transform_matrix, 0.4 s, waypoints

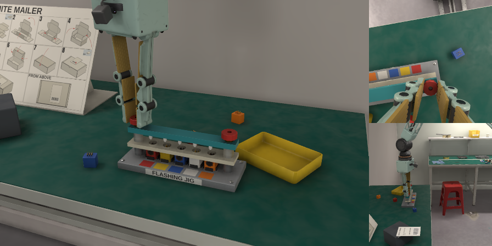R 737 -303 111, 0 0 -100, 31 95 0, 27. Camera 109 -652 416, 84 33 -42, 36 -93 -1
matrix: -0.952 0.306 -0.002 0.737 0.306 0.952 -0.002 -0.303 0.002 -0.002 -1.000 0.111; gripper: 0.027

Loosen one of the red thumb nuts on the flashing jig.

matrix: -0.943 -0.332 -0.001 0.737 -0.332 0.943 -0.003 -0.303 0.002 -0.002 -1.000 0.111; gripper: 0.017
